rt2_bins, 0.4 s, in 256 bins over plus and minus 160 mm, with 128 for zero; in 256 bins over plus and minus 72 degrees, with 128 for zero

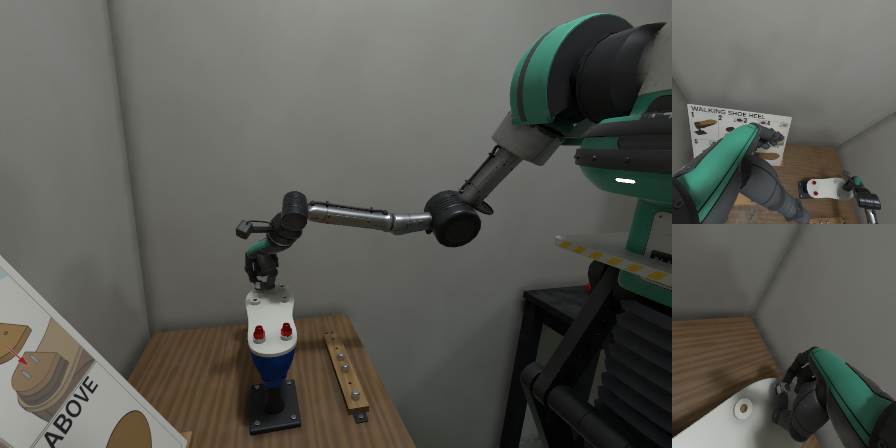R 518 -442 170, 1 1 -100, 54 -84 -1, 5, tips 17 33 106, 18 61 107, 6 44 66, -10 42 59, -22 41 54. L 498 31 646, -4 -73 -68, -93 -23 29, 96, tips 15 12 123, 21 -106 124, 4 -106 125, -13 -107 122, -28 -104 102. Base. Camera 514 262 494, -23 -94 -24, -97 23 2

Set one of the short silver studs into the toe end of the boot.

0 128 130 128 128 128 47 255 128 128 128 128 128 128 128 128 127 128 128 128 128 128 127 128 128 128 128 128 128 0 128 128 128 128 128 128 128 128 128 128 128 128 128 128 128 128 128 128
